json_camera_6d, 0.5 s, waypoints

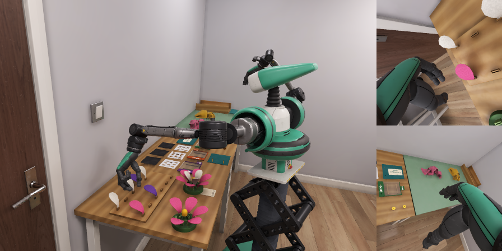R 415 -271 1648, -6 95 31, -53 -29 80, 96, tips 15 -12 123, 21 106 124, 4 106 125, -13 107 122, -28 104 102. L -219 242 1001, 38 91 -14, 92 -39 -6, 24, tips 15 -27 124, 24 -67 126, 7 -66 125, -10 -40 66, -21 -39 59. Base. Camera 695, 5 -95 -30
{"right": {"position": [0.415, -0.271, 1.648], "rotation": [-0.847, 0.114, -0.520, -0.529, -0.289, 0.798], "gripper": 0.096, "thumb": [0.015, -0.012, 0.123], "index": [0.021, 0.106, 0.124], "middle": [0.004, 0.106, 0.125], "ring": [-0.013, 0.107, 0.122], "little": [-0.028, 0.104, 0.102]}, "left": {"position": [-0.219, 0.242, 1.001], "rotation": [0.107, 0.109, 0.988, 0.917, -0.394, -0.056], "gripper": 0.024, "thumb": [0.015, -0.027, 0.124], "index": [0.024, -0.067, 0.126], "middle": [0.007, -0.066, 0.125], "ring": [-0.010, -0.040, 0.066], "little": [-0.021, -0.039, 0.059]}, "base": [0.000, 0.000, 0.000]}

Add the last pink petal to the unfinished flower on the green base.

{"right": {"position": [0.415, -0.271, 1.648], "rotation": [-0.847, 0.114, -0.520, -0.529, -0.289, 0.798], "gripper": 0.096, "thumb": [0.015, -0.012, 0.123], "index": [0.021, 0.106, 0.124], "middle": [0.004, 0.106, 0.125], "ring": [-0.013, 0.107, 0.122], "little": [-0.028, 0.104, 0.102]}, "left": {"position": [-0.248, 0.282, 1.034], "rotation": [0.274, 0.133, 0.952, 0.924, -0.309, -0.223], "gripper": 0.023, "thumb": [0.015, -0.028, 0.125], "index": [0.024, -0.067, 0.126], "middle": [0.007, -0.066, 0.125], "ring": [-0.010, -0.040, 0.066], "little": [-0.021, -0.040, 0.059]}, "base": [0.000, 0.000, 0.000]}
